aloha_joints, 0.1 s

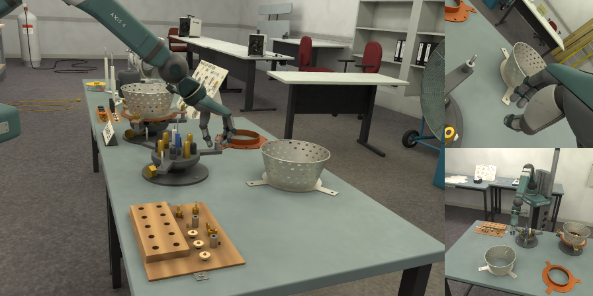R joints -45 46 85 9 -4, 534 500 121, 7 1 -100, 66 75 6, 22, tips 15 28 124, 24 65 125, 6 65 126. Torso joints 640. Base. Camera 1054 -402 459, -46 83 -32, 86 50 5
[-0.794, 0.804, 1.475, 0.158, -0.076, 0.23, 0.015, 0.028, 0.124, 0.024, 0.065, 0.125, 0.006, 0.065, 0.126, 0.640, 0.000, 0.000, 0.000]

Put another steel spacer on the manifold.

[-0.712, 0.791, 1.538, 0.106, -0.043, 0.23, 0.015, 0.028, 0.124, 0.024, 0.065, 0.125, 0.006, 0.066, 0.125, 0.640, 0.000, 0.000, 0.000]
